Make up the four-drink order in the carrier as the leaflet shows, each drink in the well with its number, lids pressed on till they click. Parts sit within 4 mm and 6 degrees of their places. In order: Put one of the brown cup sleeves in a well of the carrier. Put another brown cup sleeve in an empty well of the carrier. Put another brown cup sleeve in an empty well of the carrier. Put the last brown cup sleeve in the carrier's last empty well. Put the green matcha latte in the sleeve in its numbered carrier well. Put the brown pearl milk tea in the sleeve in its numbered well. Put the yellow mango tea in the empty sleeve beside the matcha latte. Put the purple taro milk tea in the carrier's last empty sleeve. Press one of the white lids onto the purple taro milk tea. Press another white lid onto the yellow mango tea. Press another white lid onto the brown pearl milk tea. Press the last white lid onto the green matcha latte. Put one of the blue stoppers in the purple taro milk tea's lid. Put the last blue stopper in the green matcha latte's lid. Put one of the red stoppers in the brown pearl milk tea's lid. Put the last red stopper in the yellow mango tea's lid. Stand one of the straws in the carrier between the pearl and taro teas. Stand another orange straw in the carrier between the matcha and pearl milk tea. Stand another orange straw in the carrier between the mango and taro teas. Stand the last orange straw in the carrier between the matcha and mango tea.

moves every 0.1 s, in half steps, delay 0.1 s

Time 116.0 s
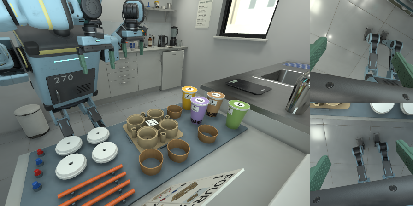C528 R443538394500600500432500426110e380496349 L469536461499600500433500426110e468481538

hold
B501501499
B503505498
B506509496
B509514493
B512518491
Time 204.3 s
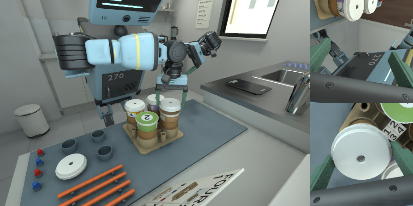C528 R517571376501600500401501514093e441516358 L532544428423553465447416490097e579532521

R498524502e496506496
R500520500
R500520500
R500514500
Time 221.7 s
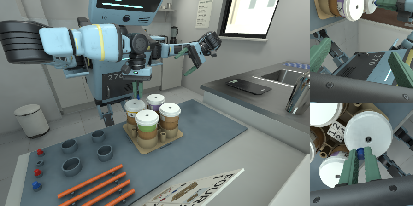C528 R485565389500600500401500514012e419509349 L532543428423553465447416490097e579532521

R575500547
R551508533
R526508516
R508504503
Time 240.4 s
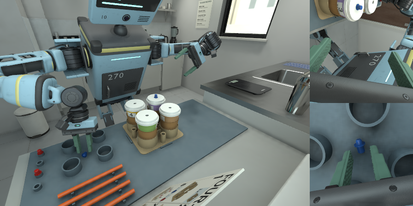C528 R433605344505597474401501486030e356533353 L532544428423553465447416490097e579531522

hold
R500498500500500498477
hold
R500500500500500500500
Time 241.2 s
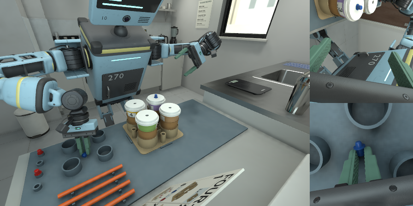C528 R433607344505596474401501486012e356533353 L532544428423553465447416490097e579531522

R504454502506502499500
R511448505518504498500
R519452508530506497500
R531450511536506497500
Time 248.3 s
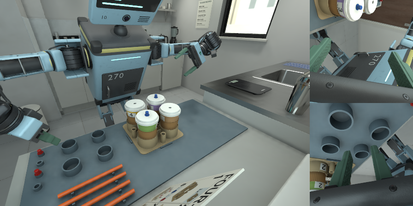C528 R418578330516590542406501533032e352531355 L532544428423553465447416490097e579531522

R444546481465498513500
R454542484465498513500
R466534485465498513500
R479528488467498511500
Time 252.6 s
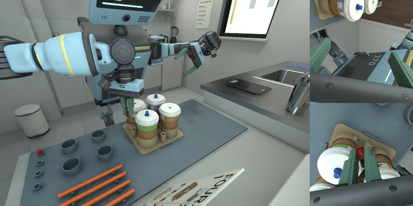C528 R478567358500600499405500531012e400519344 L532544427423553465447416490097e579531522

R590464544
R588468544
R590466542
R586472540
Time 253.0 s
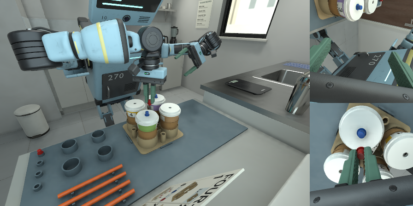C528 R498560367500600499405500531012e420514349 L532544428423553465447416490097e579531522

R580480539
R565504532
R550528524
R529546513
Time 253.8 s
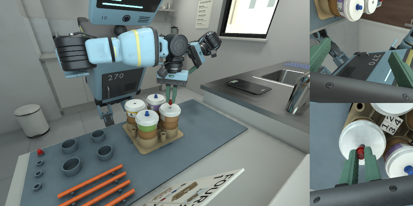C528 R516566376500600499405501531012e441516358 L532544427423553465447416490097e579531522

R500500500
R500502500
R498510504
R499518506
R500520504e500502500
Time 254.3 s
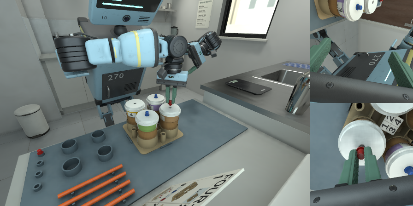C528 R516567376500600499405501531012e441517358 L532544428423553465447416490097e579531522

R500518502
R500514500
R500514500
R500508500
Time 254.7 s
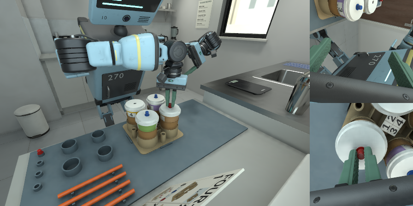C528 R516571377500600499405501531012e441518358 L532544428423553465447416490097e579531522

hold
hold
R500502500500500500510
hold
hold
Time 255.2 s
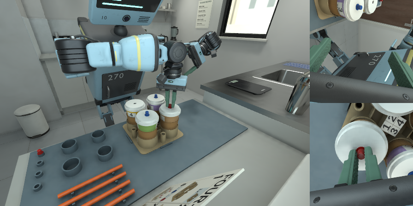C528 R516571377501600499405501531020e441518357 L532544428423553465447416490097e579531522

hold
hold
R500500500
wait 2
R494472499
R484446495
R453446488
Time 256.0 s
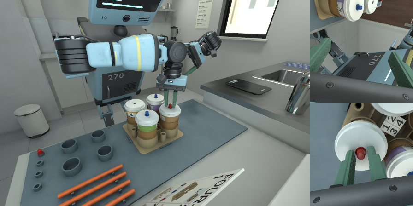C528 R516569377501600499405501531022e441517357 L532544427423553465447416490097e579531522

R422466481500500502510
R403492475
R397514473
R397526473
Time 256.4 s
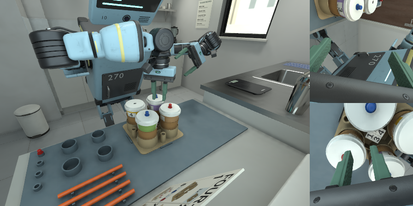C528 R504561374501600499405501531030e428514351 L532544428423553465447416490097e579531522

R397528475e397516469
R395530475e394512478
R395530475
R397528475
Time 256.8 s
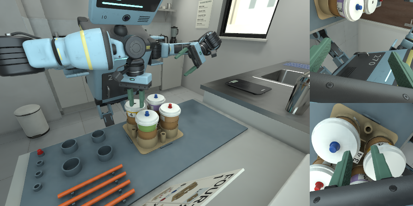C528 R480567368501600499405501531032e406517345 L532543428423553465447416490097e579531522

R397526475
R397528475
R397528475
R397528475e388518524
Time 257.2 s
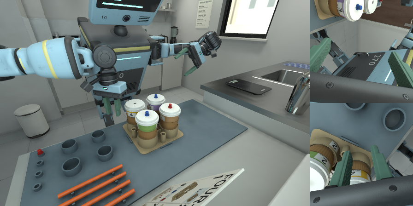C528 R458573362501600499405501531032e382522344 L532544428423553465447416490097e579531522

R399526473500500500500
R399526475
R397528475
R397526475
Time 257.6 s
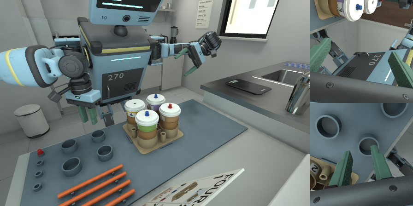C528 R436579357501600499405501531032e358527352 L532544428423553465447416490097e579531522

R399526475
R399526475
R399528475
R399526475
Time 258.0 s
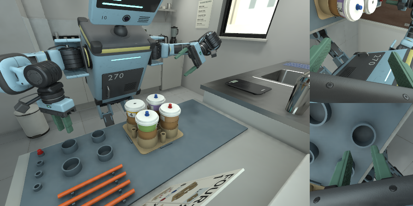C528 R413585351501600499405501531032e337532366 L532544428423553465447416490097e579531522

R405526475
R428528480
R453530488
R475520494
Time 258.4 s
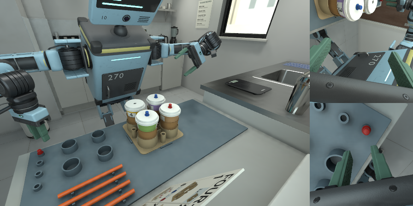C528 R394591346501600499405501531032e325534382 L532543428423553465447416490097e579531522

R492506497500500500500
R500500500
hold
hold
hold
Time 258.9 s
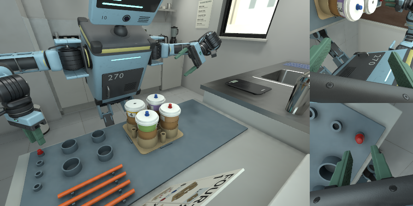C528 R391594345501600499405501531032e323534384 L532544428423553465447416490097e579531522

R499520492
R497540484e505508491 Le498500500
R497548486
R499540492
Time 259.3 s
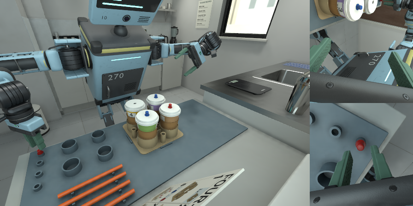C528 R391599343500600500405501531032e324534383 L532544428423553465447416490097e579531522

R500526498
hold
hold
R498500500500500500475
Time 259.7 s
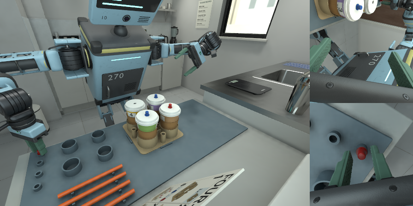C528 R391604343501600499405501531032e325535382 L532544428423553465447416490097e579531522

hold
R500500500
hold
hold
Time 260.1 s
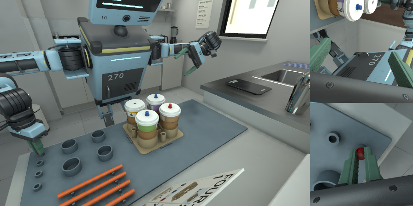C528 R390604343501600499405501531012e325535382 L532544428423553465447416490097e579531522

hold
R506470501
R517442507
R540432520
R565436532
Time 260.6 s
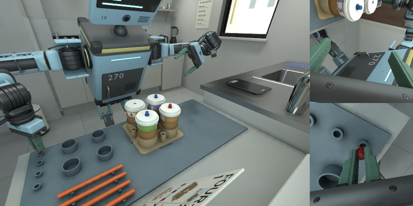C528 R392598343501600499405501531012e325534382 L532544427423553465447416490097e579531522

R584450541
R594462544
R597470545
R597470547e577478425
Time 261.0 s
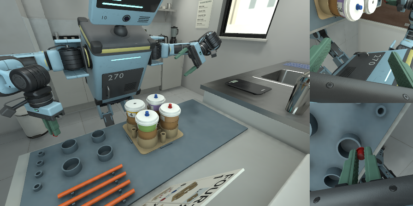C528 R409586351500600499405501531012e333533370 L532544428423553465447416490097e579531522

R595468546e590468428
R595468546
R595470546
R597468545
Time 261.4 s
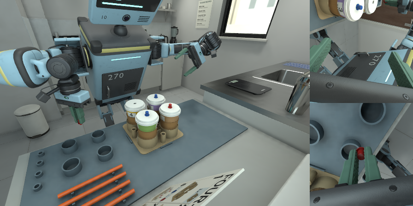C528 R429580361500600499405500531012e352527355 L532544428423553465447416490097e579531522

R597470545
R597470545e618466469
R597468547e621462481
R597468545e620466491
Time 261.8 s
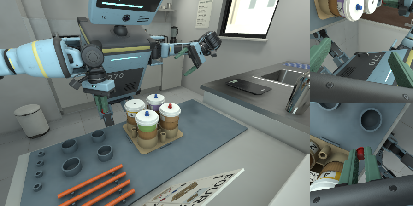C528 R448574370500600500405500531012e378521345 L532544428423553465447416490097e579531522

R595470546e614472500
R592470544e607470508
R576484537
R553496525
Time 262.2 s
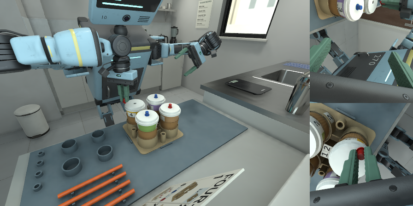C528 R471566381500600500405500531012e403514345 L532543428423553465447416490097e579531522

R527502512
hold
hold
hold
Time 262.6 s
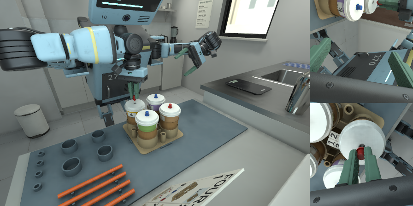C528 R478566385501600500405501531012e411513346 L532544428423553465447416490097e579531522

R500510502498500500500
R498520504
R498522504498500502500
R500518502
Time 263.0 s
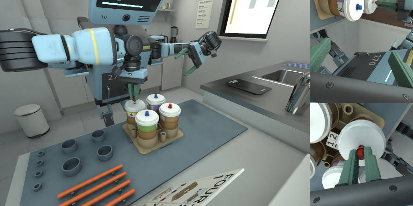C528 R478568385501600499405501531012e411514346 L532544428423553465447416490097e579531522

R500514500
R500514500
hold
hold
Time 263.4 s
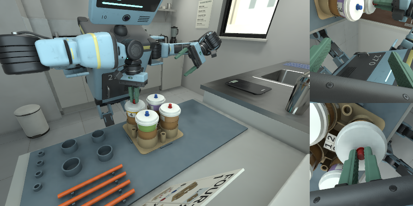C528 R478571385500600498405500531012e412516346 L532544428423553465447416490097e579531522

hold
R500502500500500500510
hold
hold
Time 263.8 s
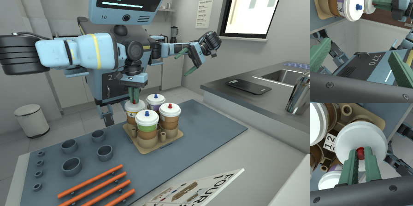C528 R478571385500600498405500531018e412516346 L532544428423553465447416490097e579531522

hold
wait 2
R500476500
R500454496500502500504
R499448470496510502500
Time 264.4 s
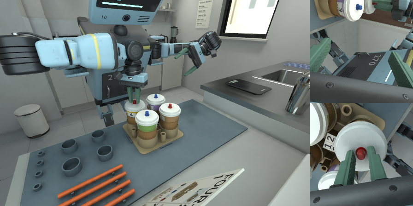C528 R478570385500600498405500531022e412515346 L532544427423553465447416490097e579531522

R498460438491518507500
R498482412487524509500e486480503
R499502398487528511500
R497520396485532511500
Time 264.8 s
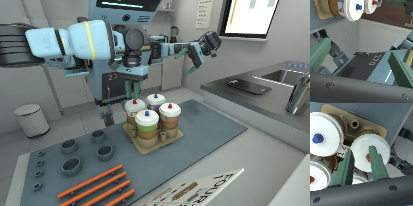C528 R478562374496600493409499542026e409510347 L532544428423553465447416490097e579531522

R497534398485532511500
R495548404485530511500
R496556412485530511500
R493566420483530512500
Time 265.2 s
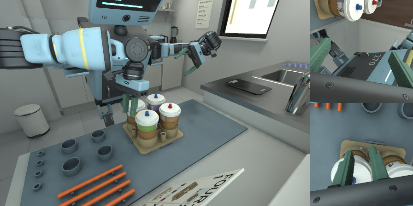C528 R477568352485598486422497562026e409513346 L532544428423553465447416490097e579531522

R491574426483530512500
R488580435483530512500e526534500
R487582445485528511500e528532501
R488570459489520507500
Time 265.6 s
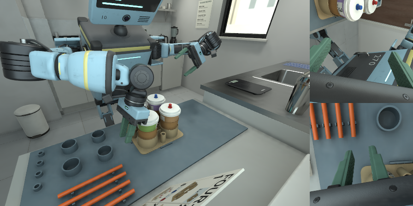C528 R475583336472594480438498579026e414520345 L532543428423553465447416490097e579531522

R490554475494512503500
R493528489496506500500
hold
hold
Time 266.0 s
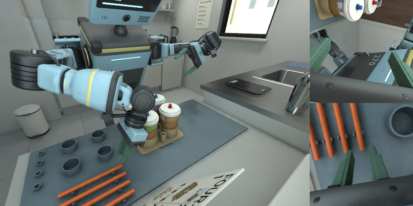C528 R472594330466592479447500585026e416525345 L532544428423553465447416490097e579531522

hold
hold
R494518497
R487534493
